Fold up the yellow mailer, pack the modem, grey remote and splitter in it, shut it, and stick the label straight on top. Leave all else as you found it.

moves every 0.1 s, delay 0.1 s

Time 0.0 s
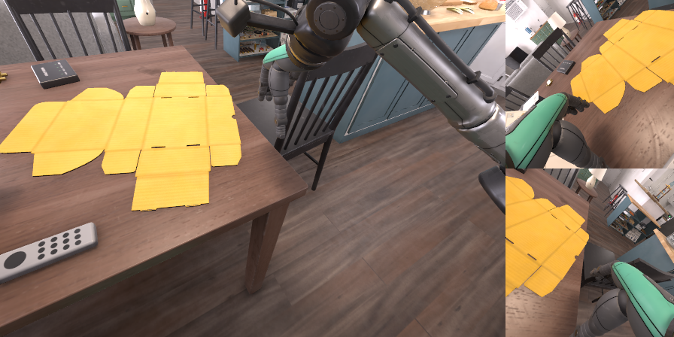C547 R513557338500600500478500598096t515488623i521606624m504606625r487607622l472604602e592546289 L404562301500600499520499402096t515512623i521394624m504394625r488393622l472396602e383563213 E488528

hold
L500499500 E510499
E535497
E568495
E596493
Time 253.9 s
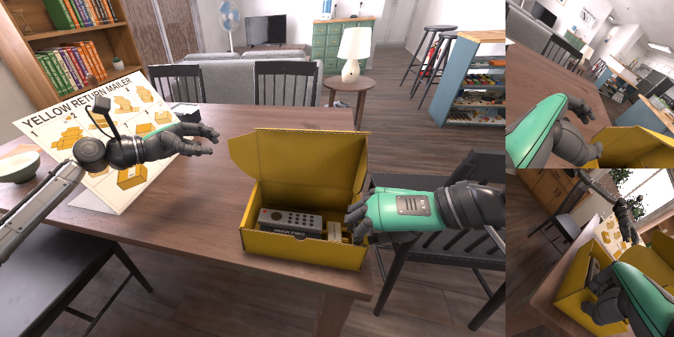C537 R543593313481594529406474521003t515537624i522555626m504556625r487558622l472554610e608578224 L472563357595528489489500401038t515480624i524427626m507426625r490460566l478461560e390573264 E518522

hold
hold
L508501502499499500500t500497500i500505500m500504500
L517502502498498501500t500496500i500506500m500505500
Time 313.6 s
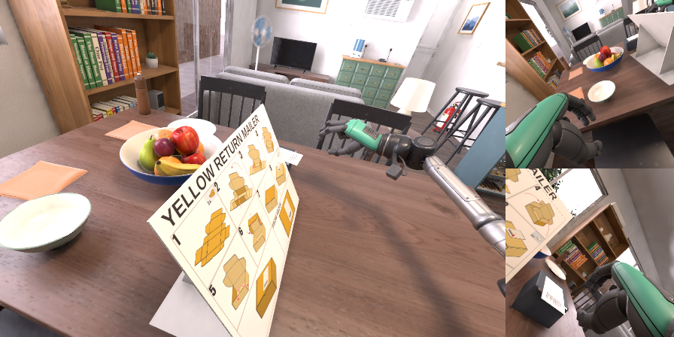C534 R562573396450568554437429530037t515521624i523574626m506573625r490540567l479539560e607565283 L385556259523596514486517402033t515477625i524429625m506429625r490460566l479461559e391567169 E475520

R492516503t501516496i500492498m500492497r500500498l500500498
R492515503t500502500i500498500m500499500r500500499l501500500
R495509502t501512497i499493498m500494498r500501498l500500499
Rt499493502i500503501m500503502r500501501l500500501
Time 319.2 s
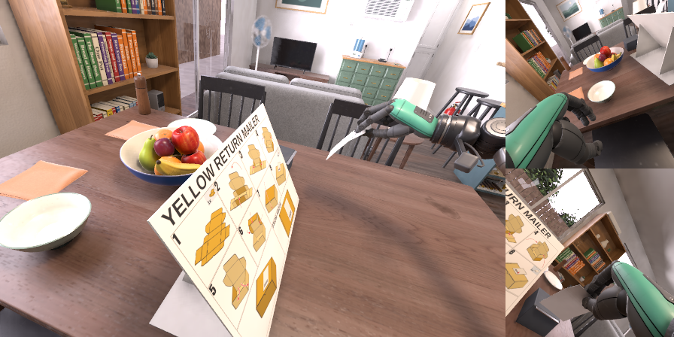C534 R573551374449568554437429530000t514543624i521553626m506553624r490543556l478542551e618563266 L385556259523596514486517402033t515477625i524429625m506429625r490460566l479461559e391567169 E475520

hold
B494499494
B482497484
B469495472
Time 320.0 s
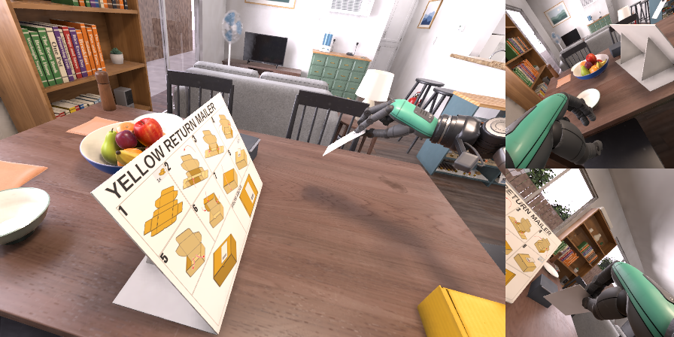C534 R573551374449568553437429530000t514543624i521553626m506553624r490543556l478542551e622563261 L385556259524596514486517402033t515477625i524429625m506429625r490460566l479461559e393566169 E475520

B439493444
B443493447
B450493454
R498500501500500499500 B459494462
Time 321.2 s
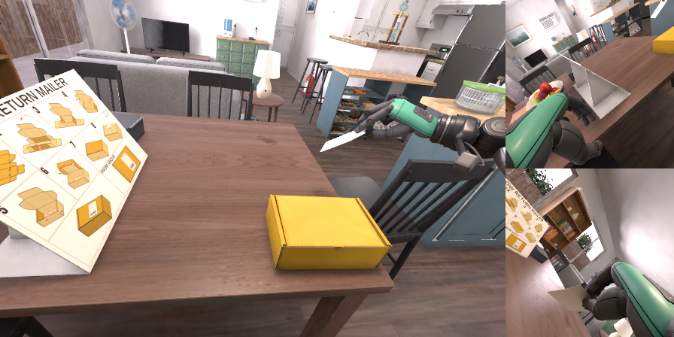C534 R573551374450568553436429530000t514543624i521553626m506553624r490543556l478542551e619563266 L385557259524596514487517402033t515477625i524429625m506429625r490460566l479461559e393567169 E475520

B471469432
B470468428
Rt500522490 B469469428
B470470431
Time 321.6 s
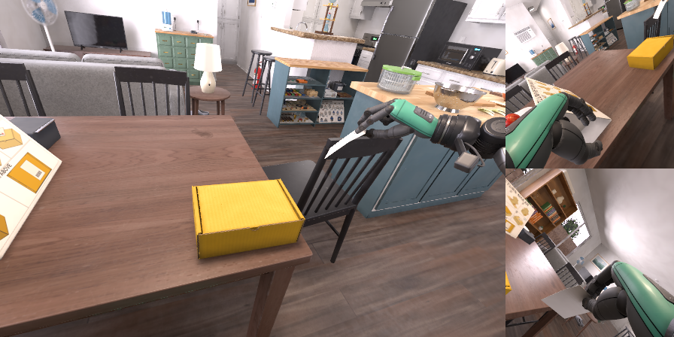C534 R573551374450568553436429530000t514543624i521553626m506553624r490543556l478542551e618563266 L385556259523596514486517402033t515477625i524429625m506429625r490460566l479461559e391567169 E475520

B473472437
B478476445
B483481456
B488487470
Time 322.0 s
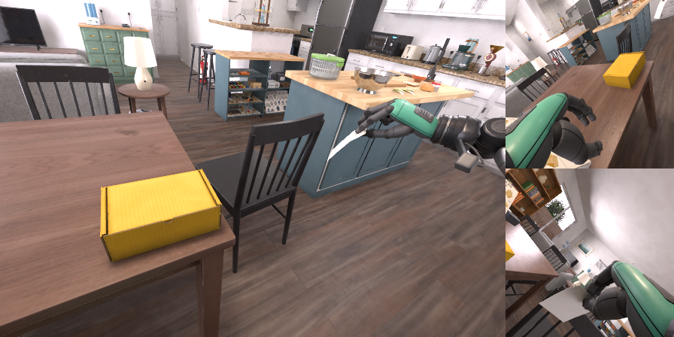C534 R573551374449568554437429530000t514543624i521553626m506553624r490543556l478542551e617563266 L385556259523596514486517402033t515477625i524429625m506429625r490460566l479461559e391567169 E475520

B494493485
hold
hold
hold
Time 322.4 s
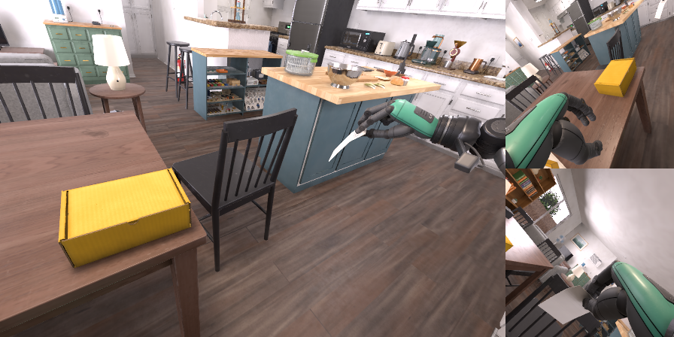C534 R573551374449568554437429530000t514543624i521553626m506553624r490543556l478542551e617563266 L385556259523596514486517402033t515477625i524429625m506429625r490460566l479461559e391567170 E475520

hold
hold
hold
hold
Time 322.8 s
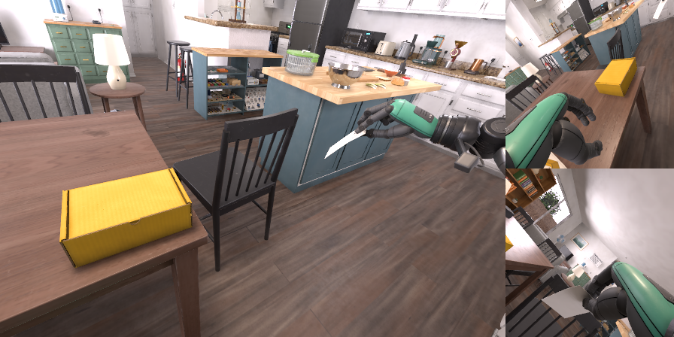C534 R573551374450568554436429530000t514543624i521553626m506553624r490543556l478542551e618563266 L385556259523596514486517402033t515477625i524429625m506429625r490460566l479461559e391567169 E475520

hold
Re498504501
Re494510504
Re491515506
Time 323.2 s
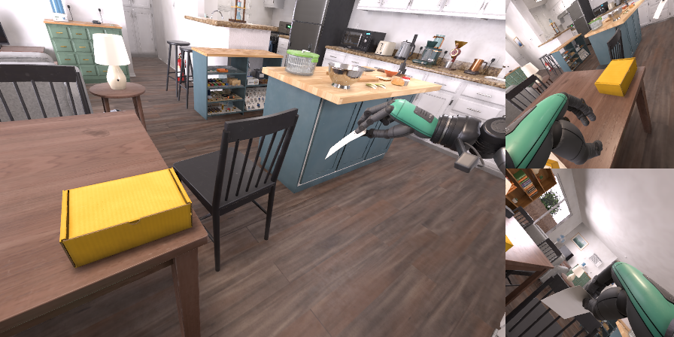C534 R573551374450568554436429530000t514543624i521553626m506553624r490543556l478542551e618563266 L385556259523596514486517402033t515477625i524429625m506429625r490460566l479461559e391567169 E475520

R501500500t500521490e489516506
R498500499500501500500e488517506 L500500501t500498499m500501500
R482500497499505499500e490517499 L504501509501502500500t500495499
R464502493499509499500e497513491 L507504520503505501500t500499500
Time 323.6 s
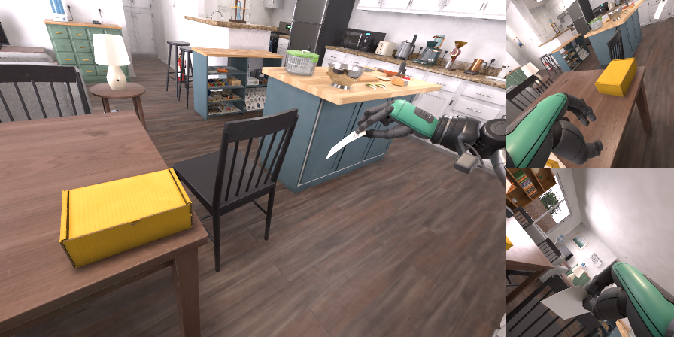C534 R573551374450568554436429530000t514543624i521553626m506553624r490543556l478542551e613570269 L385556260523596514486517402032t515477624i524429625m506430625r490460566l479461559e391567169 E475520

R455501491499511499500 L508505526504507501500t500496499i500501500m500502499
R453502491499512499500 L509505526504507501500t501489497i499505499m500505498r500500498l500499498
R453500491499512499500 L509504526504506501500t501483495i499508498m500508497r500500497l500500497
R453501490499511499500 L510504526504506501500t499505501i500500501m500498501r500500501l500500501
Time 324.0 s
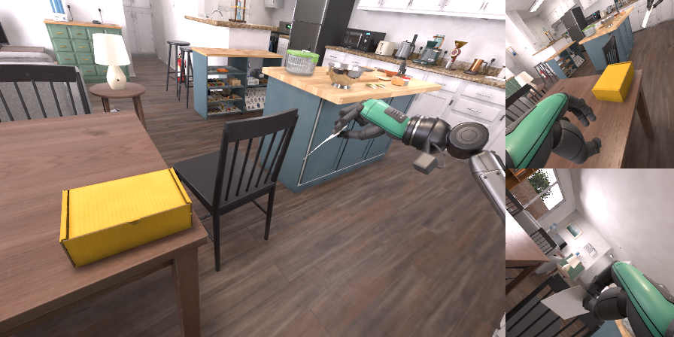C534 R556552371460570559441431542000t513543624i521552626m506553624r490543556l478542551e614572264 L388558269524596516477521405024t516471623i524431625m506432624r490460565l479461559e388562172 E475520

R453502490499511499500e502488510 L509504526504506500500t499511503l500500502
R453502491499512499500e494495519 L509505526504506500500l500500502
R453501492499512500500e488499526 L508505526504506501500
R454501492499511500500e481502531 L509504527504506501500
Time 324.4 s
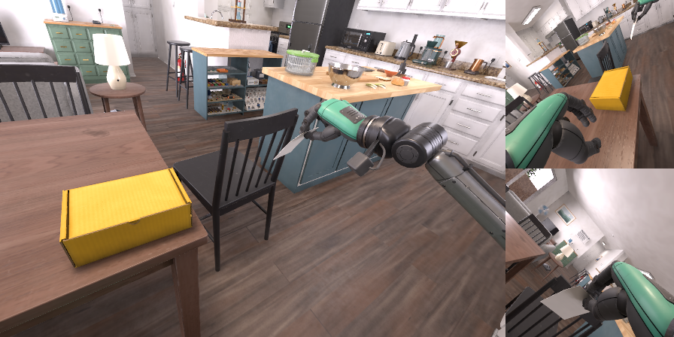C534 R535553367472572563447434552000t514543624i521552626m506553624r490543556l478542551e615567268 L392561281524595518469525408028t515474624i524431626m506431625r491460566l479461559e385554176 E475520

R455501492499511500500e472510534 L509505527504506500500
R455502492500510500500e461520535 L510505526504506501500
R454503491500509499500 L510505526504506501500
R453503490500508499500 L509505526504507501500
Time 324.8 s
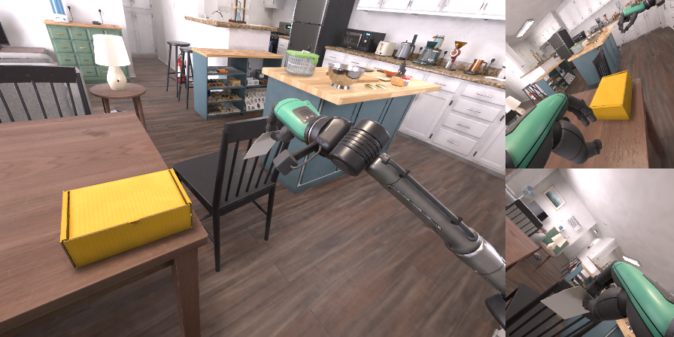C534 R515554364483573566456435561000t513543624i521552626m506553624r490543556l478542551e603572283 L396563292525595520460529413030t515475624i524431626m506431625r491460566l479461560e384559188 E475520

R453502490500506500500 L508504526504506501500
R454503489500505500500 L509505525503506501500
R455504488501504500500 L510505525503506501500
R455504488501503500500 L509505526504506501500
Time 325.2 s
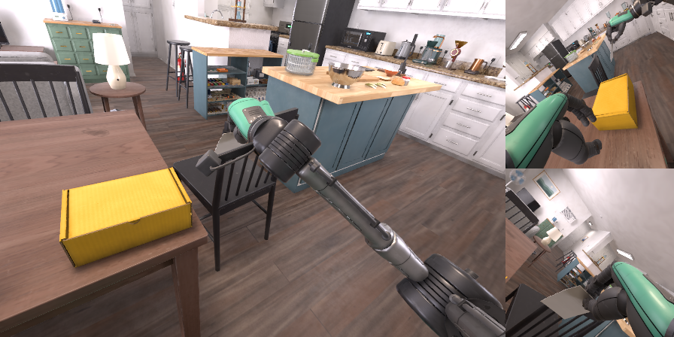C534 R498555360490574567461435565000t513543624i521552626m506553624r490543556l478542551e580581293 L400565302526594523452533418030t515475624i524431626m506431625r491460566l479461560e386564201 E475520

R455505489502501500500e459504507 L509505526504506500500
R455506488e463502504 L509505525504506501500
R457506487502498501500t499521491i500486494e466503501 L509505525504507501500
R457506487503497501500e469503499 L509504525504507501500
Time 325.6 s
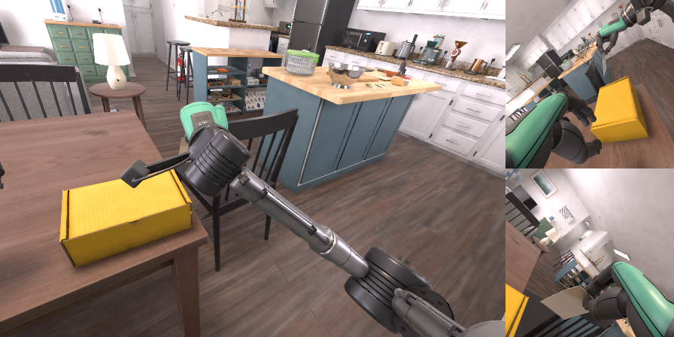C534 R475557354493572569463434565000t513543624i521552626m506553624r490543556l478542551e561583297 L404568315527593525443536426030t515475624i524431626m506431625r491460566l479461560e389566213 E475520

R457507487503496501500i499488495e472502498 L510505526503506501500
R457506486503495501500t500522490i497495498e473501497 L509505526503506501500
R457507486503495501500e474501496 L509505525504506501500
R459506487503495501500e477497499 L509504524504506501500
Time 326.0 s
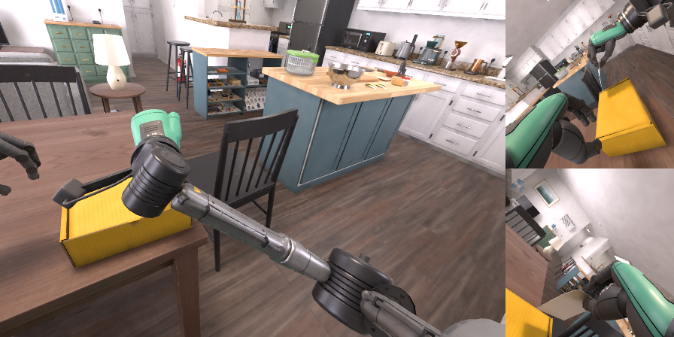C534 R456560348488569571461431560000t513542624i525550625m506553625r490543556l478542551e548584296 L408570326529592526436539434030t515475624i524431626m506431625r491460566l479461560e394566226 E475520

R474504492503497501500i497491496m499488493e487495502 L506503516
R491501497
Rt502521491m500489494
Ri498490496m502491496
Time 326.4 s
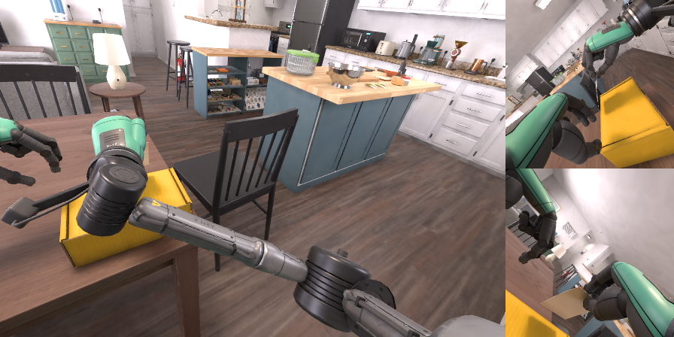C534 R444562344484566573459428556000t512543624i524552626m503553624r490543556l478542551e541583296 L410572333530591528432541439030t515475624i524431626m506430625r491460566l479461560e398564232 E475520

hold
Rm501489494
Ri497491497m499488493
R501500500i497492497m499487492
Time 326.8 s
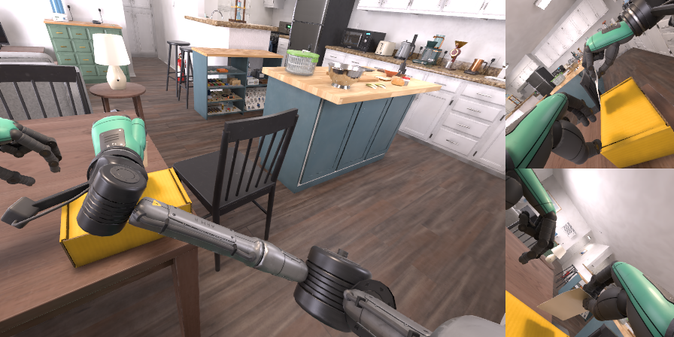C534 R444561344484566573459428556000t513543624i525551625m506554625r490543556l478542551e541583296 L410572333530591528432541439030t515475624i524431626m506430625r491460566l479461560e397564232 E475520

hold
Rt502522491i497491496m500489494
Rt502522490m496486491
hold
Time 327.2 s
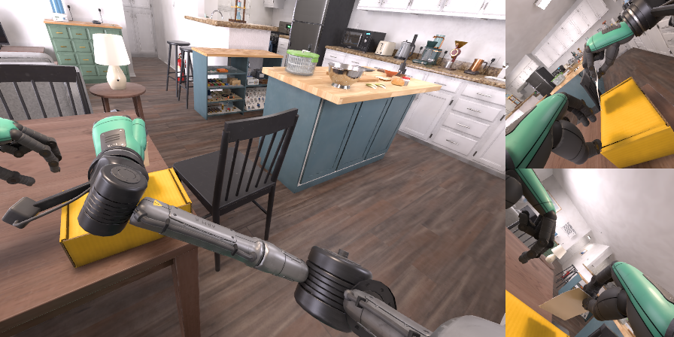C534 R445562344484566573459428556000t513542624i524551626m509553624r490543556l478542551e541583296 L410571333530591528432541439030t515475624i524431626m506430625r491460566l479461560e397564232 E475520

R500501500499500500500t503522490m498487492
R500504500499501501500
R500506500499503502500i497490496m500490495
R499506500499504502500m504495498
